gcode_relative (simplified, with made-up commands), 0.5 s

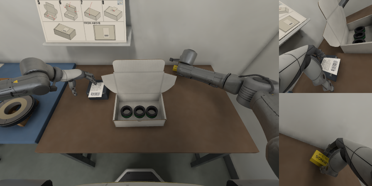R 830 -297 53, 13 -5 -99, 93 -34 14, 34, tips 14 25 134, 25 75 135, 7 75 135, -12 76 131. L 561 295 141, 6 -6 -100, -70 70 -9, 97, tips 9 6 134, 25 -108 136, 7 -108 136, -11 -108 132. Base. Head 0 52. Camera 133 1 643, 62 0 -79, 0 -100 0

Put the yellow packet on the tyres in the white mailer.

T1 G91 G1 X-123.7 Y-10.8 Z49.0 A0.2 B0.0 C10.5 S19.6
T2 G91 G1 X-0.6 Y-0.5 Z0.5 A0.0 B0.0 C0.0 S97.2
